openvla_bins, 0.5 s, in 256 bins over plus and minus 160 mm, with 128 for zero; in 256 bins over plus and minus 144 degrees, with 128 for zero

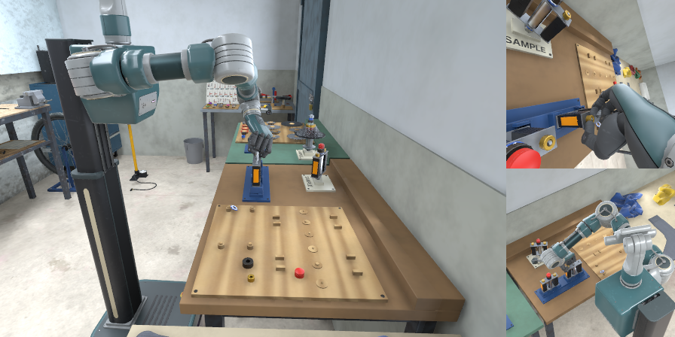R 10 -37 963, -27 95 15, 66 29 -69, 1, tips 18 35 106, 18 58 108, 7 43 65, -10 41 58, -21 41 52. Base. Camera 440, 1 -92 -38

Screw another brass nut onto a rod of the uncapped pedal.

131 128 127 128 102 117 9 127 117 133 126 138 133 128 128 129 129 128 129 128 127 129 128 128 128
